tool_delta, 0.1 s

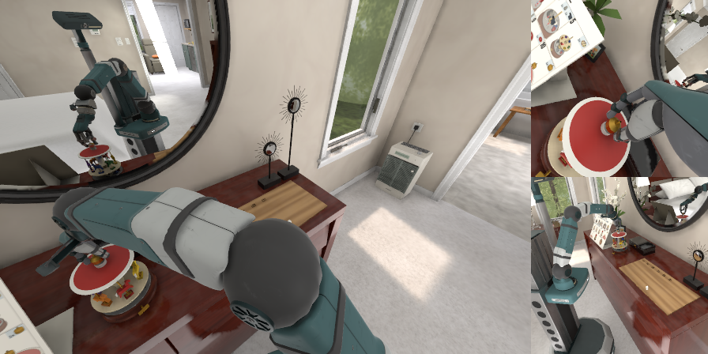R -429 459 270, 0 100 0, -92 0 39, 1, tips 0 36 124, 29 58 125, 6 44 68. Base. Camera 675, 0 60 80, 100 0 0

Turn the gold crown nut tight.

R500500500500500500499t506504500i495496498m500500500 B500500500
